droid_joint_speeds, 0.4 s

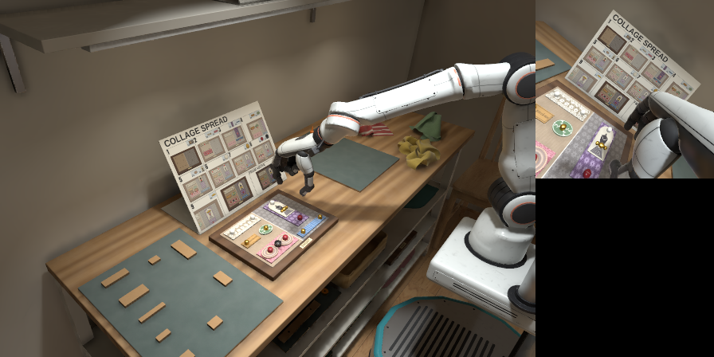R joints -35 11 103 -44 44 43, 604 316 116, 1 0 -100, 100 4 1, 42, tips 21 22 172, 21 110 174, 8 62 104, -14 58 91, -30 56 82. Torso joints 379. Base. Camera 9 1129 790, 54 -64 -54, -75 -66 3

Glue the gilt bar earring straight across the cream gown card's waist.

[0.06, -0.17, -0.04, 0.12, 0.18, -0.29, 0.67, -0.002, -0.003, 0.001, -0.001, 0.008, 0.002, 0.000, 0.000, 0.000, 0.000, 0.000, 0.005, -0.002, 0.000, 0.005, 0.000, 0.000, 0.000, 0.000]
